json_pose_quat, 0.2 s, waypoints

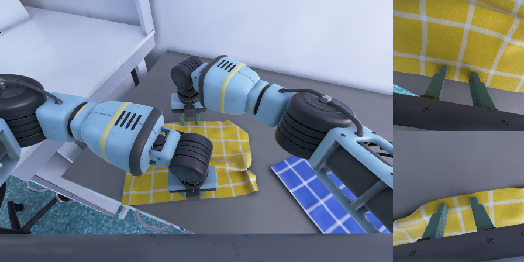R 595 23 768, 0 1 -100, 6 -100 -1, 41. L 345 9 767, 0 0 -100, 5 -100 0, 40. Base. Head 0 54. Camera 199 0 1265, 58 0 -81, 0 -100 0
{"right": {"position": [0.595, 0.023, 0.768], "rotation": [0.003, -1.000, -0.029, 0.000], "gripper": 0.041}, "left": {"position": [0.345, 0.009, 0.767], "rotation": [0.001, -1.000, -0.025, 0.001], "gripper": 0.040}, "base": [0.000, 0.000, 0.000], "head": [-0.001, 0.951]}

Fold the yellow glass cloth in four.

{"right": {"position": [0.595, 0.023, 0.765]}, "left": {"position": [0.345, 0.009, 0.764]}}
